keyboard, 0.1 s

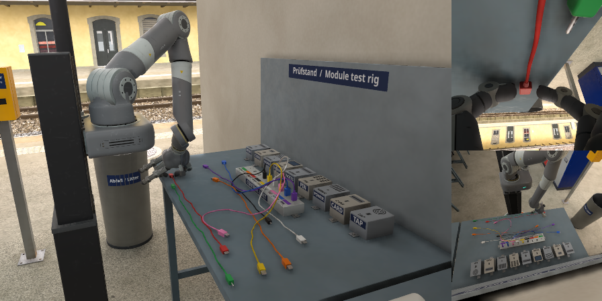R -256 544 1487, -30 80 51, -91 -8 -41, 28, tips 0 -27 158, 30 125 157, 0 24 160, -30 125 157. Base. Camera 554, -1 28 96, 100 3 0

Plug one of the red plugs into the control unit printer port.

> f4 x1
